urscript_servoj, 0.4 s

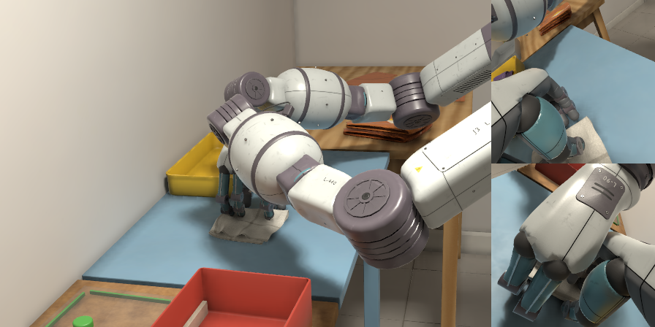R joints 70 35 -40 90 75 -76 -41, 756 -132 24, 0 -1 -100, 27 96 -1, 29, tips 21 33 153, 30 83 154, 5 83 154. L joints 83 18 -63 85 84 -77 -51, 683 -115 26, -1 1 -100, 28 96 1, 30, tips 21 -33 153, 30 -84 154, 6 -83 154. Torso joints 439. Base. Camera 489 1359 645, 16 -93 -33, -99 -14 -6
servoj([1.2203, 0.6027, -0.7062, 1.5699, 1.3134, -1.3314, -0.7139]) # right
rq_move(192) # right
set_thumb([0.021, 0.033, 0.153]) # right
set_index([0.030, 0.083, 0.154]) # right
set_middle([0.005, 0.083, 0.154]) # right
servoj([1.4480, 0.3212, -1.0979, 1.4824, 1.4728, -1.3415, -0.8909]) # left
rq_move(191) # left
set_thumb([0.021, -0.033, 0.153]) # left
set_index([0.030, -0.084, 0.154]) # left
set_middle([0.006, -0.083, 0.154]) # left
set_torso([0.439])
set_base([0.000, 0.000, 0.0000])

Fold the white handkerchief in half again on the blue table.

servoj([1.2123, 0.6004, -0.7077, 1.5632, 1.3088, -1.3214, -0.7233]) # right
set_thumb([0.022, 0.033, 0.153]) # right
servoj([1.4392, 0.3198, -1.1010, 1.4767, 1.4656, -1.3328, -0.8981]) # left
rq_move(190) # left
set_middle([0.006, -0.084, 0.154]) # left
set_base([0.000, 0.000, -0.0002])
